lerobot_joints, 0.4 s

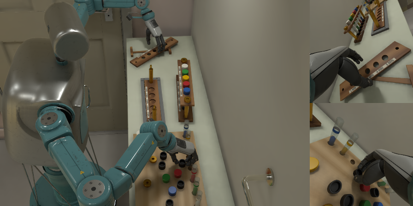R joints 110 67 -96 124 59 -71 65, 528 -271 41, 0 0 -100, 100 -1 0, 23, tips 15 28 124, 21 66 125, 4 66 125. L joints 109 86 -92 97 117 -66 -47, 483 424 48, 0 0 -100, -61 80 0, 68, tips 15 -5 124, 21 -88 126, 5 -88 125. Torso joints 190. Base. Camera 367 -965 1066, 6 70 -72, 100 -8 0
{"right_j1.pos": 110.2, "right_j2.pos": 66.5, "right_j3.pos": -95.6, "right_j4.pos": 124.5, "right_j5.pos": 59.2, "right_j6.pos": -70.6, "right_j7.pos": 64.6, "right_grip.pos": 24, "right_thumb_x.pos": 15.4, "right_thumb_y.pos": 27.7, "right_thumb_z.pos": 123.6, "right_index_x.pos": 20.8, "right_index_y.pos": 66.2, "right_index_z.pos": 125.0, "right_middle_x.pos": 4.1, "right_middle_y.pos": 66.0, "right_middle_z.pos": 125.0, "left_j1.pos": 109.0, "left_j2.pos": 86.0, "left_j3.pos": -92.4, "left_j4.pos": 96.8, "left_j5.pos": 116.8, "left_j6.pos": -66.1, "left_j7.pos": -46.9, "left_grip.pos": 71, "left_thumb_x.pos": 15.0, "left_thumb_y.pos": -5.3, "left_thumb_z.pos": 124.5, "left_index_x.pos": 21.0, "left_index_y.pos": -88.0, "left_index_z.pos": 125.6, "left_middle_x.pos": 4.5, "left_middle_y.pos": -88.0, "left_middle_z.pos": 125.3, "t1.pos": 190.0, "forward.pos": 0.0, "left.pos": 0.0, "turn_left.pos": 0.0}

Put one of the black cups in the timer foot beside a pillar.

{"right_j1.pos": 112.6, "right_j2.pos": 66.1, "right_j3.pos": -93.5, "right_j4.pos": 124.3, "right_j5.pos": 62.9, "right_j6.pos": -73.3, "right_j7.pos": 63.2, "right_grip.pos": 7, "right_thumb_x.pos": 15.8, "right_thumb_y.pos": 34.9, "right_thumb_z.pos": 122.2, "right_index_x.pos": 21.0, "right_index_y.pos": 60.4, "right_index_z.pos": 124.1, "right_middle_x.pos": 4.2, "right_middle_y.pos": 62.7, "right_middle_z.pos": 123.9, "left_j1.pos": 109.0, "left_j2.pos": 86.1, "left_j3.pos": -92.5, "left_j4.pos": 96.9, "left_j5.pos": 116.8, "left_j6.pos": -66.0, "left_j7.pos": -46.9, "left_grip.pos": 70, "left_thumb_x.pos": 15.1, "left_thumb_y.pos": -6.0, "left_thumb_z.pos": 124.4, "left_index_x.pos": 20.9, "left_index_y.pos": -87.6, "left_index_z.pos": 125.5, "left_middle_x.pos": 4.6, "left_middle_y.pos": -87.5, "left_middle_z.pos": 125.3, "t1.pos": 190.0, "forward.pos": 0.0, "left.pos": 0.1, "turn_left.pos": 0.0}
